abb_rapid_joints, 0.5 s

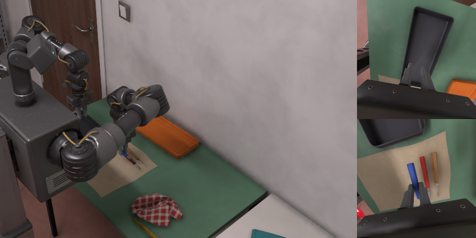R joints 92 -9 -117 88 -63 3 -79, 452 37 849, -1 -1 -100, 100 -6 -1, 14. L joints 100 45 -116 124 -71 -4 77, 425 299 911, 0 0 -100, 100 -1 0, 19. Torso joints 754. Base. Camera -439 -1146 2182, 57 55 -61, 72 -69 5
T_ROB_R: MoveAbsJ [92.1,-9.1,-116.7,88.0,-63.3,3.3,-79.1], vmax, fine, tool0;
T_ROB_R: g_MoveTo 14.1;
T_ROB_L: MoveAbsJ [100.1,44.7,-115.6,124.2,-70.7,-4.5,76.8], vmax, fine, tool0;
T_ROB_L: g_MoveTo 19.5;
Set_torso [753.5];
Set_base [0.0,0.0,0.0];

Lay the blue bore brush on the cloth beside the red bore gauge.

T_ROB_R: MoveAbsJ [85.9,-11.6,-120.7,81.2,-59.8,0.4,-83.3], vmax, fine, tool0;
T_ROB_R: g_MoveTo 29.1;
T_ROB_L: MoveAbsJ [100.0,44.8,-115.6,124.2,-70.7,-4.5,76.7], vmax, fine, tool0;
Set_base [0.1,0.0,0.0];
